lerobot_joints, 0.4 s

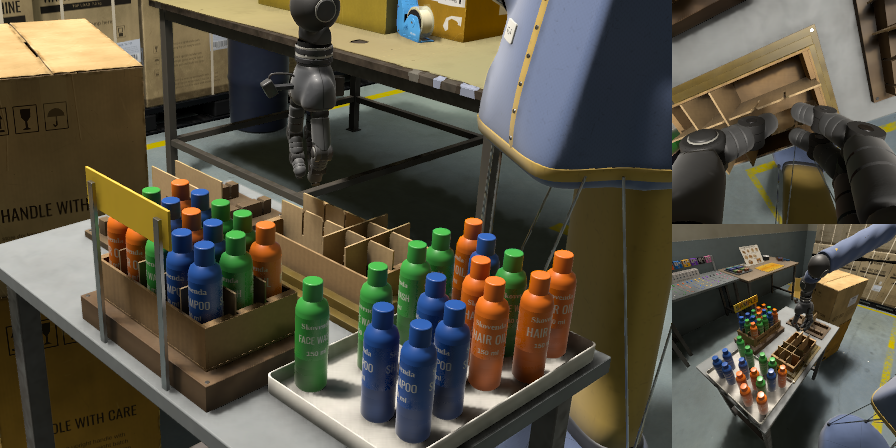R joints 122 -5 -111 99 -62 27 -79, 621 260 181, 0 0 -100, 8 -100 0, 12, tips 0 -18 177, 15 17 178, -15 17 178. Torso joints 607. Base. Camera 917 1640 706, -22 -89 -40, -97 23 3
{"j1.pos": 121.6, "j2.pos": -5.3, "j3.pos": -110.5, "j4.pos": 98.8, "j5.pos": -61.6, "j6.pos": 27.3, "j7.pos": -79.3, "grip.pos": 8, "thumb_x.pos": 0.0, "thumb_y.pos": -18.2, "thumb_z.pos": 176.6, "index_x.pos": 15.2, "index_y.pos": 16.6, "index_z.pos": 177.8, "middle_x.pos": -15.2, "middle_y.pos": 16.6, "middle_z.pos": 178.3, "t1.pos": 607.2, "forward.pos": 0.0, "left.pos": 0.0, "turn_left.pos": 0.0}

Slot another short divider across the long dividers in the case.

{"j1.pos": 120.5, "j2.pos": 0.2, "j3.pos": -112.1, "j4.pos": 98.7, "j5.pos": -63.6, "j6.pos": 26.4, "j7.pos": -69.1, "grip.pos": 8, "thumb_x.pos": 0.0, "thumb_y.pos": -18.0, "thumb_z.pos": 176.8, "index_x.pos": 15.2, "index_y.pos": 16.8, "index_z.pos": 177.8, "middle_x.pos": -15.2, "middle_y.pos": 16.5, "middle_z.pos": 178.4, "t1.pos": 607.1, "forward.pos": 0.0, "left.pos": 0.0, "turn_left.pos": 0.0}
